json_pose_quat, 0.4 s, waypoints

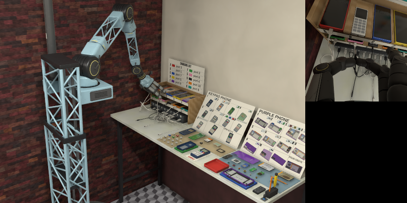R 763 282 186, 59 -2 -81, 15 -98 13, 0, tips 0 -14 158, 30 95 177, 0 9 161, -30 94 177. Camera -784 -1840 1063, 55 76 -34, 81 -58 1
{"arm": {"position": [0.763, 0.282, 0.186], "rotation": [0.037, 0.947, 0.089, 0.307], "gripper": 0.000, "thumb": [0.000, -0.014, 0.158], "index": [0.030, 0.095, 0.177], "middle": [0.000, 0.009, 0.161], "ring": [-0.030, 0.094, 0.177]}}

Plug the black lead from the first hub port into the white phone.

{"arm": {"position": [0.801, 0.281, 0.175], "rotation": [0.012, 0.947, 0.027, 0.320], "thumb": [0.000, -0.004, 0.152], "index": [0.030, 0.094, 0.177], "middle": [0.000, -0.005, 0.153]}}
